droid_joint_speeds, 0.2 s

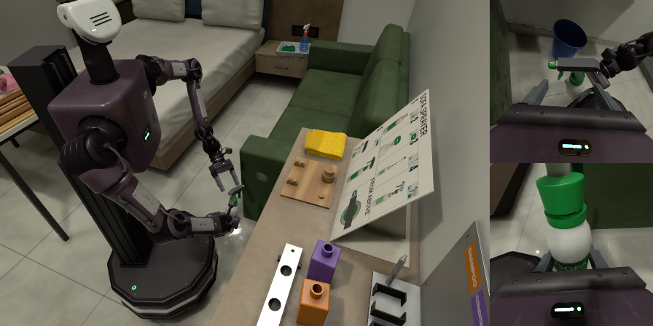R joints 27 7 -89 44 -16 12 31, 344 108 395, 7 73 -68, 96 -22 -15, 59. L joints 46 63 -121 98 22 8 -106, 344 183 531, 43 -66 -62, -61 -72 34, 90. Torso joints 576. Base. Camera 486 -742 1522, -5 74 -67, 100 4 -4

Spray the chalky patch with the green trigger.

[0.00, 0.00, 0.00, 0.00, 0.00, 0.00, 0.00, 0.56, -0.07, -0.23, 0.07, -0.20, 0.01, -0.05, 0.08, 0.19, 0.000, 0.000, 0.000, 0.00]
